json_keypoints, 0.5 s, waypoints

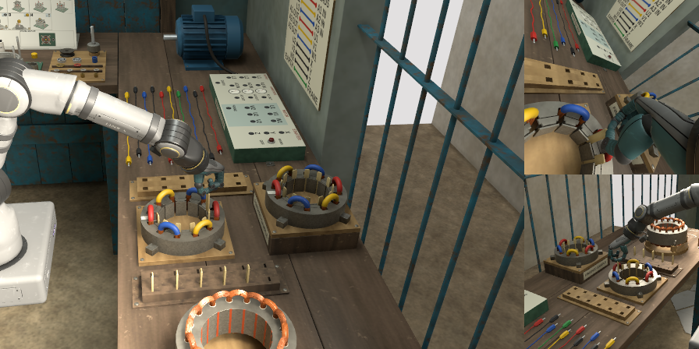R 539 17 897, 1 0 -100, 85 53 1, 0, tips 14 34 89, 16 42 90, 6 37 58. Base. Camera 373 -1055 1637, 22 82 -53, 97 -21 7
{"arm": {"points": [537.8, 16.4, 1016.7, 530.6, 11.5, 896.6, 547.6, 22.0, 896.8], "thumb": [14.3, 34.0, 88.8], "index": [16.3, 42.3, 89.6], "middle": [5.7, 36.7, 57.7]}, "base": [0.0, 0.0, 0.000]}

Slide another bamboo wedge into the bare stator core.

{"arm": {"points": [537.5, 15.7, 1001.6, 529.6, 11.1, 881.5, 546.7, 21.5, 881.6], "thumb": [18.4, 54.3, 75.9], "index": [20.3, 24.2, 75.7], "middle": [5.7, 37.8, 53.0]}, "base": [-0.2, 0.0, 0.000]}
